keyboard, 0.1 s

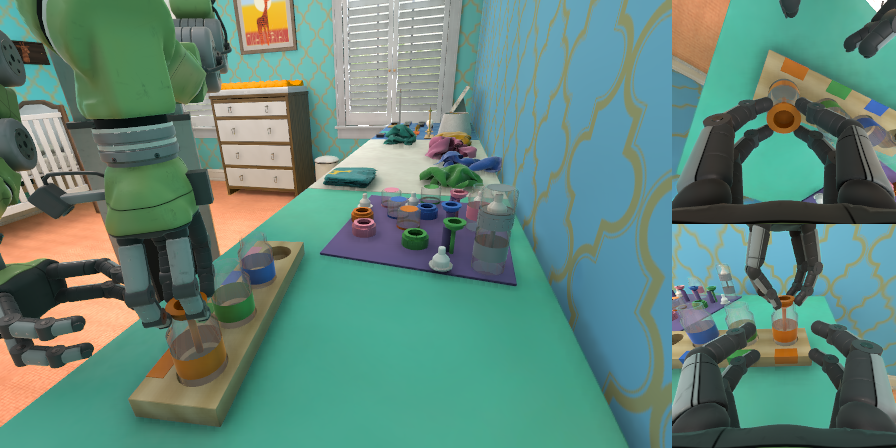R -274 226 291, 98 14 -15, -15 0 -99, 61, tips 18 -38 147, 18 38 147, -18 38 147, -18 -38 147. L -168 201 275, 1 100 0, -24 1 97, 24, tips 19 20 147, 18 -20 147, -18 -20 146, -18 20 147. Base. Camera 322, -2 40 92, 100 5 0

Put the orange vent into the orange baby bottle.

L> z4 thumb 0 2 0 index 0 -2 0 middle 0 -2 0
